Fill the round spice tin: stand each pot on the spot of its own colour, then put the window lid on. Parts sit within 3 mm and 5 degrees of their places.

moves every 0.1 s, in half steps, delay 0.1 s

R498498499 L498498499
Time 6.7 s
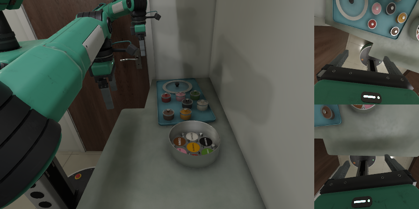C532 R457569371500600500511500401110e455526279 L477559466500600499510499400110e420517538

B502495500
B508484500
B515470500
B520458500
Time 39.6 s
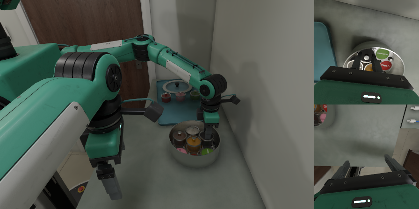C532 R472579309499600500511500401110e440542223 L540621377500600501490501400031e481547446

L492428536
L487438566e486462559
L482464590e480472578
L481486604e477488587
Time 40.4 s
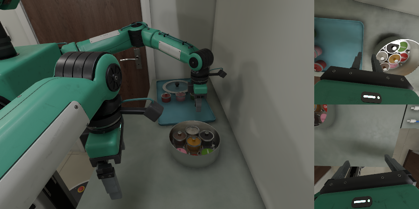C532 R472579309499600500511500401110e440542223 L535607406500600500490500400031e473537473

L479500610e457500578
L479500610e454498572
L479500610e454502568
L479500608e454506563
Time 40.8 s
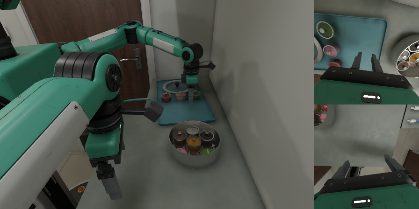C532 R472579309499600500511500401110e440542223 L531607429500600500490500400031e464537491

L479500608e450506562
L479506603e453508555
L479512597e458512546
L484520580e467514534
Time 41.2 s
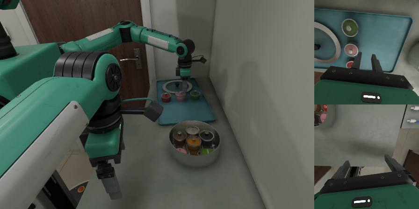C532 R472579309499600500511500401110e440542223 L527608451500600500490500400031e453538505

L489526556
L491526533
L495522517
L497518507
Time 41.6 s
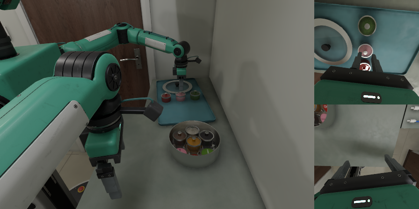C532 R472579309499600500511500401110e440542223 L525613464500600500490500400031e447541511

L497514501
L497508501
hold
hold
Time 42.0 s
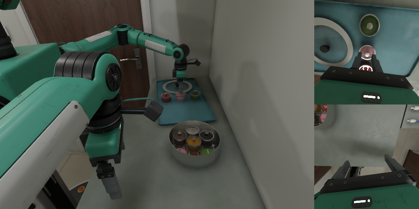C532 R472579309499600500511500401110e440542223 L525617465500600500490500400031e447542511

hold
hold
L498498499
L499498497
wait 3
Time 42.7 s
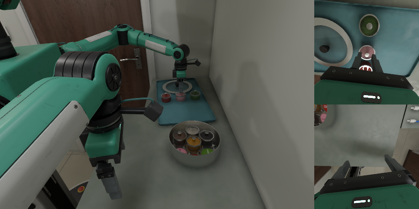C532 R472579309499600500511500401110e440542223 L525617465500600500490500400031e447542511

L496510499
L495520496
L497522497
L499516497
hold
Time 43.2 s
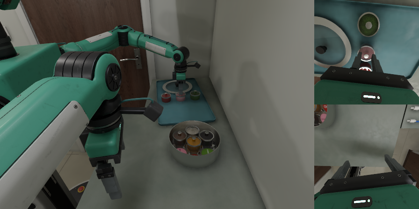C532 R472579309499600500511500401110e440542223 L525620464500600500490500400031e448544511

L497500501
L497498501500500500469
hold
hold
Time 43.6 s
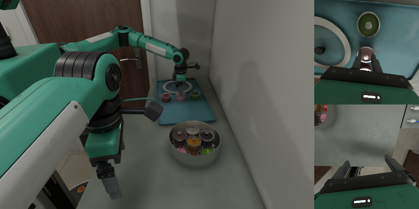C532 R472579309499600500511500401110e440542223 L525621464500600500490500400019e448544511

hold
L497496501
L498482499
L498464493
L494450461e512474485
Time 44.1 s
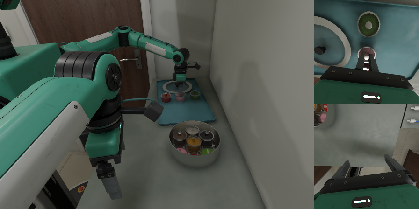C532 R472579309499600500511500401110e440542223 L525620464500600500490500400015e448544511

L489448429e523470475
L487456402e534474464
L485466391e538482459
L484470388e543482450
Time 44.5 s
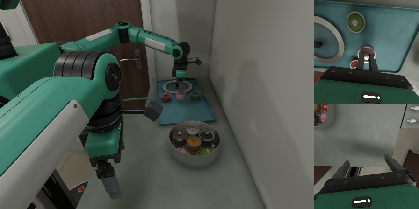C532 R472579309499600500511500401110e440542223 L523611451500600500490500400015e451538507

L485470389e542482448
L484472388e544484442
L484472388e544484438
L484472388e541480434
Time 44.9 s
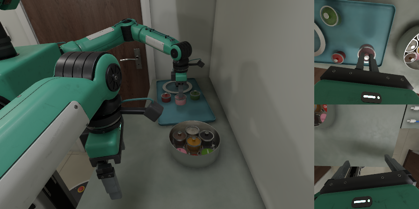C532 R472579309499600500511500401110e440542223 L520605428499600501490501400015e460534496

L484474388
L484478388
L484484388498500499500
L484490388e537494416
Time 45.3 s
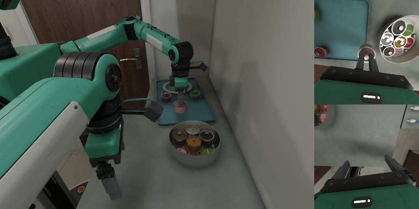C532 R472579309499600500511500401110e440542223 L517600404499600501490501400015e468531481

L484494388e532490412
L483498390
L484502397
L486504420
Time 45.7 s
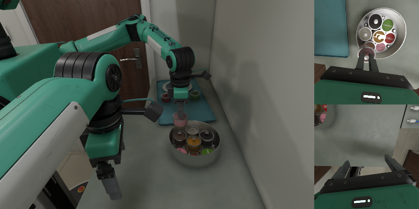C532 R472579309499600500511500401110e440542223 L514599380499600501490501400015e475529462

L488506442
L493506463
L495506474
L497508486e503502482
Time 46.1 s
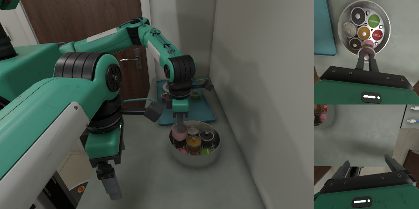C532 R472579309499600500511500401110e440542224 L512600366499600501490500400015e478531451

L496508494
L496504499
hold
hold
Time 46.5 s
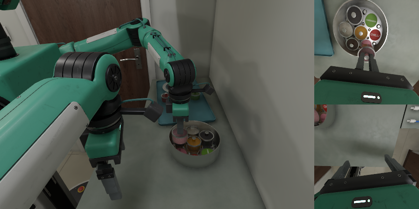C532 R472579309499600500511500401110e440542224 L511602364500600500490500400015e478531448

hold
hold
hold
L498498506
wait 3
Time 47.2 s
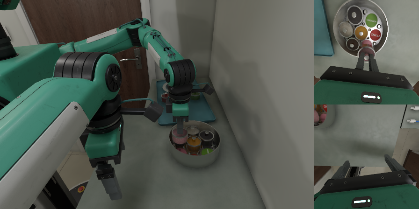C532 R472579309499600500511500401110e440542223 L511602364500600500490500400015e478531449

L497512501
L497530503
L499550504
L499560502
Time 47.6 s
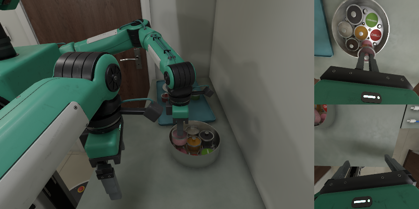C532 R472579309499600500511500401110e440542223 L511606364499600500490500400015e479533449

L497556501
L497544501e505524493
L497530501e503512493
L497520501e502510494
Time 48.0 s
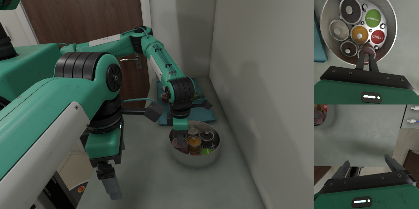C532 R472579309499600500511500401110e440542223 L511617364499600500490500400015e480540448

L497514503
L499508504
hold
hold
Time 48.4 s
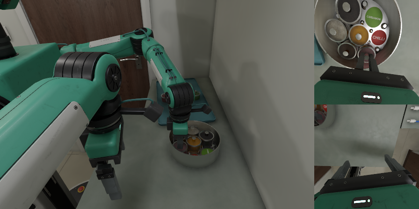C532 R472579309499600500511500401110e440542223 L511621364500600500490500400015e480541448

L497498501
hold
L497498501500500500516
hold
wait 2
